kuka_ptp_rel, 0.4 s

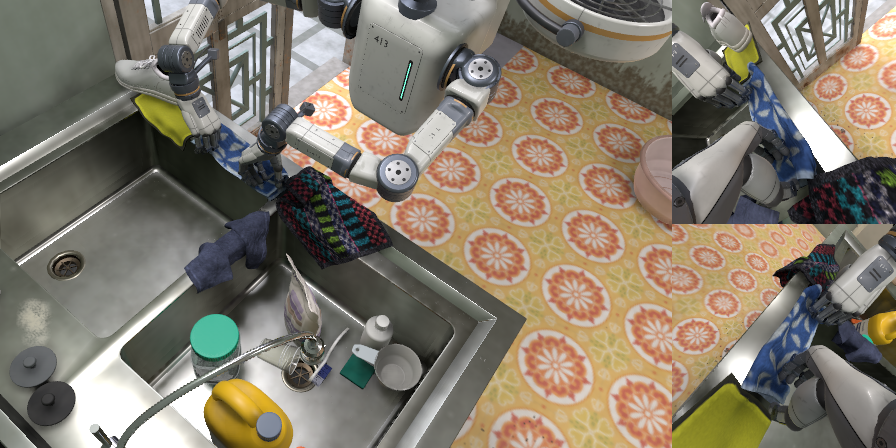R joints 76 78 -93 98 104 -68 -75, 359 -336 256, 0 -31 -95, 1 95 -31, 36, tips 15 21 124, 21 71 125, 4 73 125, -12 73 122, -28 74 109. L joints 66 2 -82 86 69 -77 -10, 349 -118 257, 1 32 -95, 2 95 32, 36, tips 15 -21 124, 21 -72 125, 4 -72 125, -13 -73 122, -27 -74 109. Torso joints 515. Camera 989 425 1232, -53 -28 -80, -60 79 12

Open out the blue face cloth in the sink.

R: PTP_REL {A1 0.81, A2 -0.36, A3 -0.18, A4 1.87, A5 -5.04, A6 -1.49, A7 4.12}
R: GRIP(34.4)
L: PTP_REL {A1 1.47, A2 -2.04, A3 -1.07, A4 -1.83, A5 0.37, A6 -3.32, A7 0.73}
L: GRIP(35.1)
